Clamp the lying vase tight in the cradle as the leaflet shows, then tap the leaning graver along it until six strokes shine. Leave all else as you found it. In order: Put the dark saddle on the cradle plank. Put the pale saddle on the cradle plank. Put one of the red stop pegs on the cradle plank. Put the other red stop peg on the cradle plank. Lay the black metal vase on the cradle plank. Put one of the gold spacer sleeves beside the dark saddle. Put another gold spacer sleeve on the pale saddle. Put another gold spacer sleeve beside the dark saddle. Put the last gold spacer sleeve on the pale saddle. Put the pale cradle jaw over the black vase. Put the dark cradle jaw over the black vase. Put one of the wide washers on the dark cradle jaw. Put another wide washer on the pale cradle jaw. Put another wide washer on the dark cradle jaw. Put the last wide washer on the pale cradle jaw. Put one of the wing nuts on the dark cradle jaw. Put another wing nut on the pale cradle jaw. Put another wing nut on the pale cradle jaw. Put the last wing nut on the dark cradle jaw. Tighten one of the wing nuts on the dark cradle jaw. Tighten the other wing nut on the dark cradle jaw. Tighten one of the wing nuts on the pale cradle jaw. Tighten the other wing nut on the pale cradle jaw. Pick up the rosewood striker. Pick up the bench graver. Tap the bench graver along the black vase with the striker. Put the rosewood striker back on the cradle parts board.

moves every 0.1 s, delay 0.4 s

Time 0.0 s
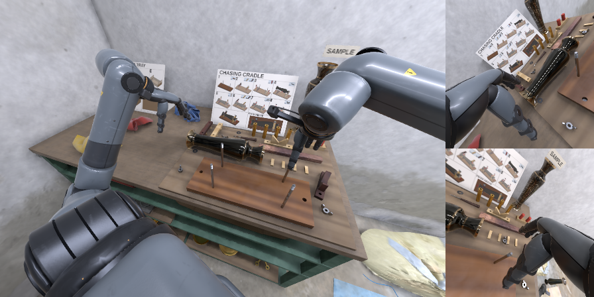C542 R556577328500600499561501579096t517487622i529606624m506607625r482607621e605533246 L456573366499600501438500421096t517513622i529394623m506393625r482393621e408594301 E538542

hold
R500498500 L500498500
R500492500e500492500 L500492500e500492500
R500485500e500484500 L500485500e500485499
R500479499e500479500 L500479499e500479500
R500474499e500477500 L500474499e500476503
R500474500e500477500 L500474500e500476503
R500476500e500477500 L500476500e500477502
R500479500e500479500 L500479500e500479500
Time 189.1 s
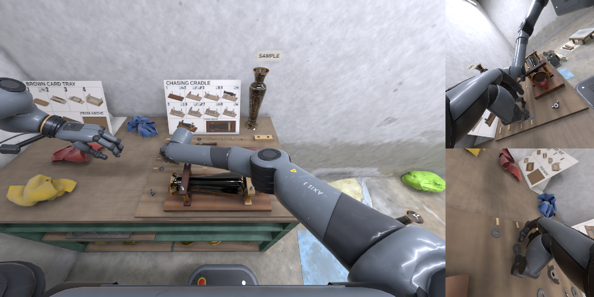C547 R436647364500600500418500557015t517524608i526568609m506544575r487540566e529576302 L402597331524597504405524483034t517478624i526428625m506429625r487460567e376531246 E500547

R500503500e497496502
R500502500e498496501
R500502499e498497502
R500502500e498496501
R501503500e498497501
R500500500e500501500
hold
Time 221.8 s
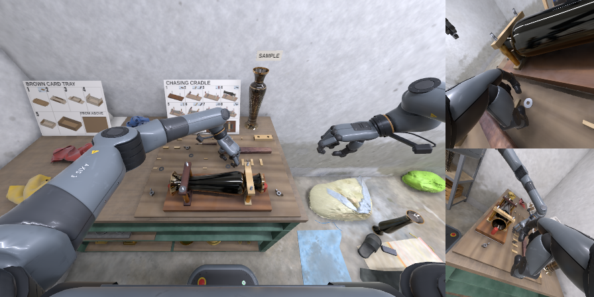C547 R588596332476597504404476516018t517523607i526570609m506544575r487540566e625530246 L506643359500600500418500557015t518476608i526432609m506456575r487460567e439566309 E500547

L500505499
hold
hold
hold
L500500500
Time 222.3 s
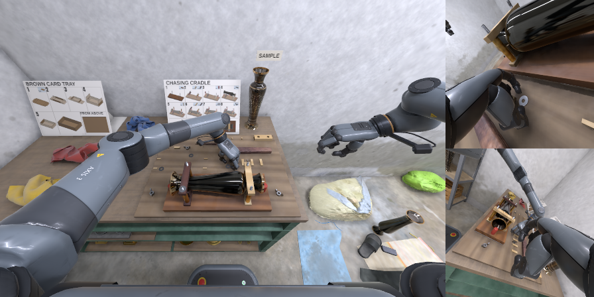C547 R588596332476597504404476516018t517523607i526570609m506544575r487540566e625530246 L505648359500600500418500557015t518476608i526432609m506456575r487460567e441569309 E500547

L500502500
L500503500
L500503500
L500500500
Lt499500500
hold
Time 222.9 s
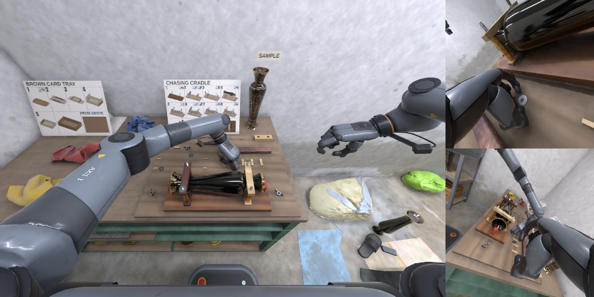C547 R588596332477597504404476516018t517523607i526570609m506544575r487540566e625530246 L506649359500600500418500557015t518476608i526432609m506456575r487460567e441569309 E500547

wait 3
Lt500496500i499504500
Lt500495500i499505500
hold
Li499505500
Li499505500
Lt500499500i499505500
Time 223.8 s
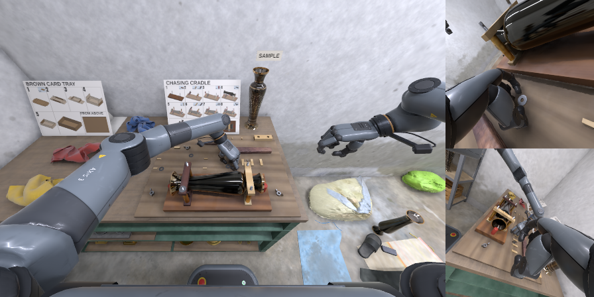C547 R588596332476597504404476516018t517523607i526570609m506544575r487540566e625530246 L506649359500600500418500557013t517474607i526434609m506456575r487460567e441570309 E500547

Lt501501500i500501499
Lt501498499i500502498m500500497r500500498
Li500502498r500500497
L500501500t500496499i500504499m500500497
Lm500500497r500500497
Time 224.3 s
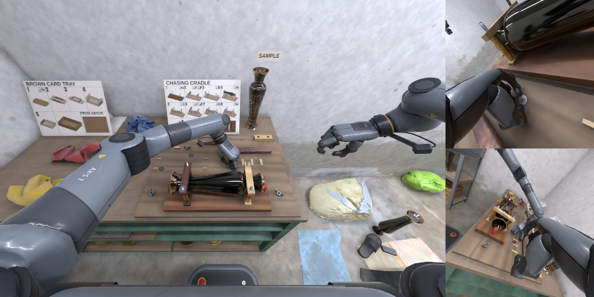C547 R588596332476597504404476516018t517523607i526570609m506544575r487540566e625530246 L506649359500600500418500557007t517471608i525439610m506456575r487460567e441570309 E500547

L500502499m500500497r500500497
Li500504498m500500497
Lm500500497r500500497
hold
Lm500500497r500499498
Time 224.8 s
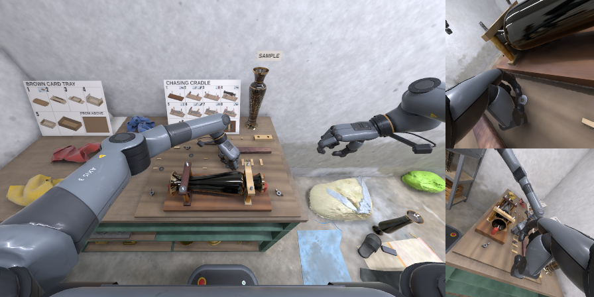C547 R588596332477597504404476516018t517523607i526570609m506544575r487540566e625530246 L506649359500600500418500557007t517471608i525439609m506456571r487460563e441570309 E500547

hold
L500499500
L500492500m500500499r500499499
L500484500
L500478499
L499476500
L499476500
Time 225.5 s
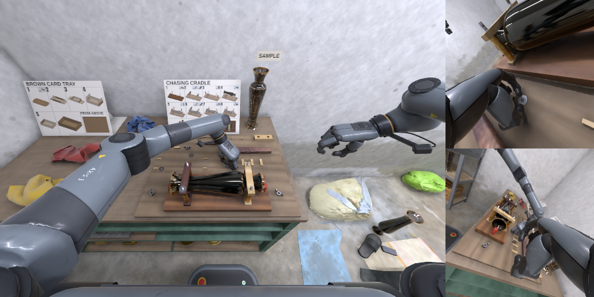C547 R588596332477597504404476516018t517523607i526570609m506544575r487540566e625530246 L506649359500600500418500557007t517471608i525439609m506456566r487459559e441570309 E500547

L500477499
L501477498e495485503
L502477497
L503478496
L504479495500499500500
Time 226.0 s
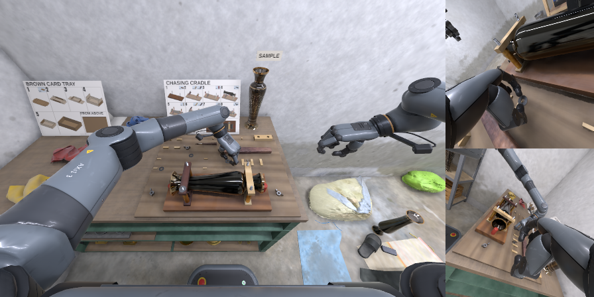C547 R588596332476597504404476516018t517523607i526570609m506544575r487540566e625530246 L506639359500600500418500557007t517471608i525439609m506456565r487458558e437565309 E500547

L505479494500496500500
L506479493499491501500
L508478490499484501500
L511476486500477501500e475477495
L514476483500473500500e475472493
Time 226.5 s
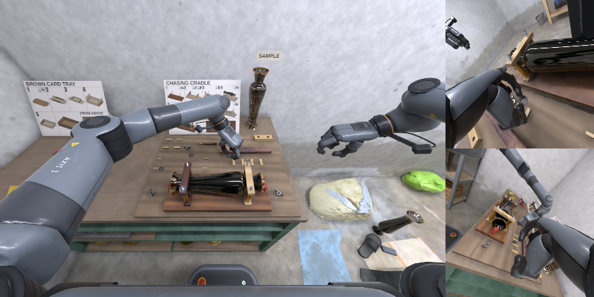C547 R588596332476597504404476516018t517523607i526570609m506544575r487540566e625530246 L507627357500600500417500556007t517471608i525439609m506456565r487458558e433558310 E500547

L516477481500472500500e481469493
L518477479500472501500
L518480479500472501500
L517485482500472500500
L513494485499476499500
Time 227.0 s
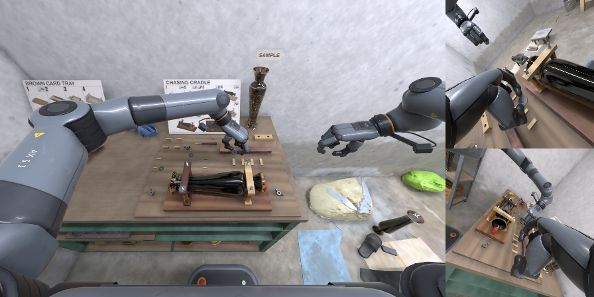C547 R588596332476597504404476516018t517523607i526570609m506544575r487540566e625530246 L513614352499600500404499526007t517471608i525439609m506456565r487458558e422547308 E500547

L510505489499486499500
L506512493500494500500
L503513497500498500500
L501509500
hold
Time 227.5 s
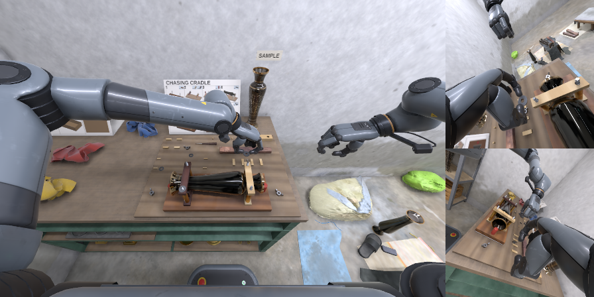C547 R588596332476597504404476516018t517523607i526570609m506544575r487540566e624530246 L522605342500600500402500478007t517471608i525439609m506456565r487458558e420530304 E500547

hold
hold
hold
hold
L499500499
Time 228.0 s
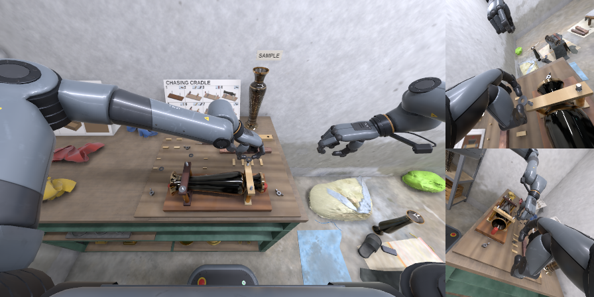C547 R588596332477597504404476516018t517523607i526570609m506544575r487540566e625530246 L523610340500600500404500473007t517471608i525439609m506456565r487458558e421531305 E500547

L498501497
L498502495499500500500
L498502495
L498501496499500500500
L499502498e501498500
L500502499
L500503500
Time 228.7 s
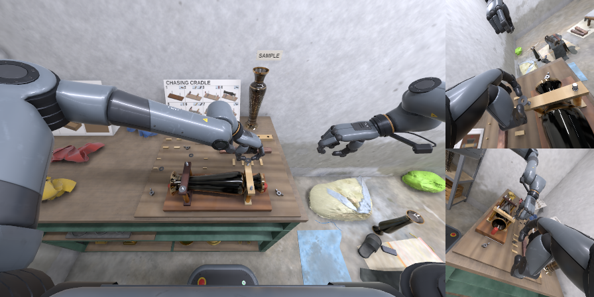C547 R588596332477597504404476516018t517523607i526570609m506544575r487540566e625530246 L523611339500600499404500473007t517471608i525439609m506456565r487458558e421531305 E500547

L500504500
L500505500
L500505500
L500505500
L499505500
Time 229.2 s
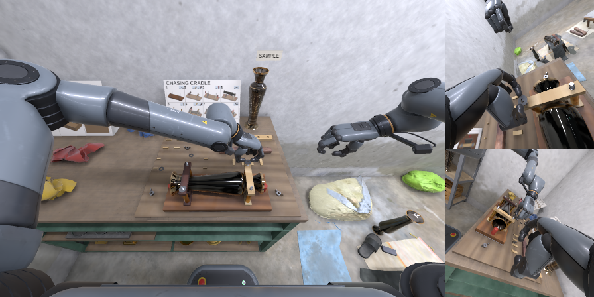C547 R588596332476597504404476516018t517523607i526570609m506544575r487540566e625530246 L522612338500600498404500473007t517471608i525439609m506456565r487458558e421531305 E500547

L499505500
L500504500
L500504500
L500504500500500499500
hold
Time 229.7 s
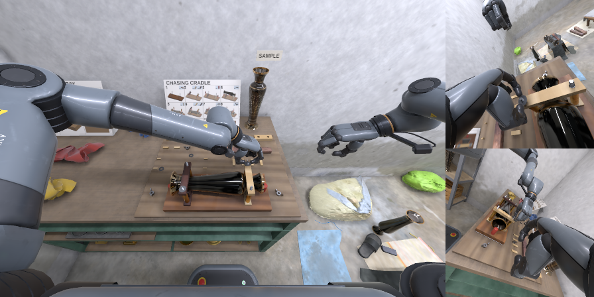C547 R588596332476597504404476516018t517523607i526570609m506544575r487540566e625530246 L522615338500600498404499473007t517471608i525439609m506456565r487458558e421532305 E500547

hold
hold
hold
hold
hold
hold
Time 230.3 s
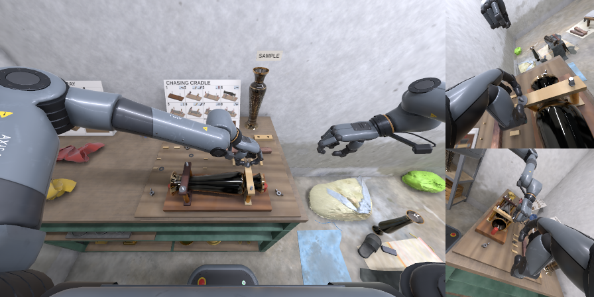C547 R588596332477597504404476516018t517523607i526570609m506544575r487540566e625530246 L523616338501600498404500473007t517471608i525439609m506456565r487458558e421533306 E500547

hold
L500499500t500497499i500502499
Lt500499500i500501500
L500498500t500501500i500499500
Lt500502500i500498500
Lt500503500i500497500
L499498500t501505500i501493500m500501504r500501503
L499492500t501503500m500500506r500501505
L499485500m500500506r500502506
L492479504500502500500m500500505r500501505
